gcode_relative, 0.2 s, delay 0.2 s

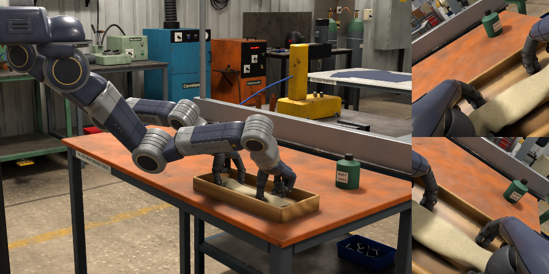R 529 -415 22, -4 18 -98, 96 28 1, 49, tips 15 15 124, 24 80 126, 6 79 125, -10 40 64, -22 40 57. L 498 -275 24, 3 -17 -98, -99 -14 -1, 48, tips 15 -15 125, 24 -77 126, 8 -79 125, -10 -40 63, -22 -40 56. Base. Camera -251 -1469 499, 48 85 -23, 87 -49 0

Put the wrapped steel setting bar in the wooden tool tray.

T1 G91 G1 X0.0 Y0.0 Z0.0 A0.0 B0.0 C0.0 S54.5
T1 M100 (thumb) 0.0 0.9 0.0
T1 M100 (middle) 0.1 -1.5 -0.1
T2 G91 G1 X0.0 Y0.0 Z0.0 A0.0 B0.0 C0.0 S54.6
T2 M100 (little) 0.6 1.0 2.4
